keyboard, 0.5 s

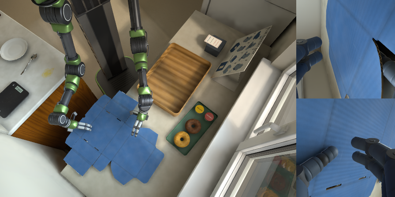R -441 1290 298, 75 66 -8, 65 -75 -7, 19, tips 0 -19 145, 12 16 146, -12 16 146. L -118 1268 263, -34 40 -85, 14 92 37, 66, tips 0 42 145, 12 -41 147, -12 -41 147. Base. Camera 2120, -3 93 37, 100 3 0

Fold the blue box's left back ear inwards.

R> d65 r1 s64 q2 j4 x19 thumb 0 2 2 index 0 -2 1 middle 0 -2 1 L> x1
